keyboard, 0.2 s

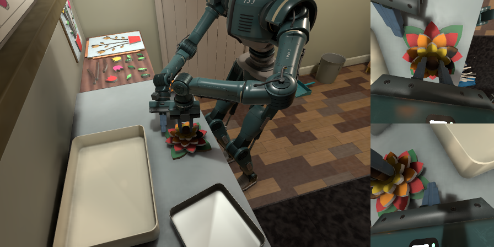R -124 674 697, 0 72 -69, -100 -1 0, 0. L -28 631 652, 0 100 1, 100 0 4, 29. Base. Camera 702, -3 68 73, 100 5 0

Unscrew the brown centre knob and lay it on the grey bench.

L> k1 q23 x4
